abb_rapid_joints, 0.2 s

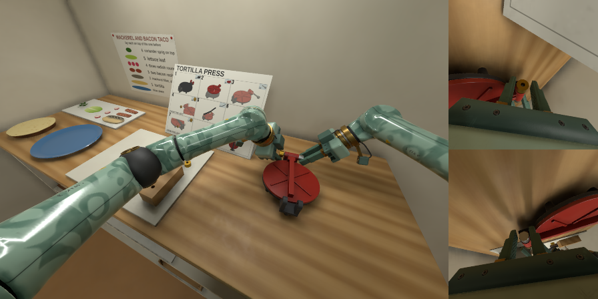R joints 93 37 -79 63 144 -88 -34, 641 -178 38, 1 65 -76, -98 14 11, 26. L joints 85 6 -69 72 82 -71 -26, 651 -95 43, 39 -53 -75, 84 -12 52, 31. Torso joints 222. Base. Head 11 40. Camera 202 16 406, 76 15 -64, 19 -98 0
T_ROB_R: MoveAbsJ [93.2,37.4,-78.9,63.1,144.0,-88.2,-34.1], vmax, fine, tool0;
T_ROB_R: g_MoveTo 25.6;
T_ROB_L: MoveAbsJ [85.4,6.3,-68.9,72.1,81.5,-71.1,-25.8], vmax, fine, tool0;
T_ROB_L: g_MoveTo 30.9;
Set_torso [222.3];
Set_base [0.0,0.0,0.0];
Set_head [11.0,39.6];

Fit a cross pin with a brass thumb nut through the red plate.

T_ROB_R: MoveAbsJ [89.4,45.6,-76.0,80.8,125.4,-69.4,-40.0], vmax, fine, tool0;
T_ROB_R: g_MoveTo 33.6;
T_ROB_L: MoveAbsJ [88.6,1.7,-67.3,60.8,94.5,-79.2,-28.2], vmax, fine, tool0;
T_ROB_L: g_MoveTo 38.8;
Set_base [0.0,-0.2,0.0];
Set_head [10.9,39.6];
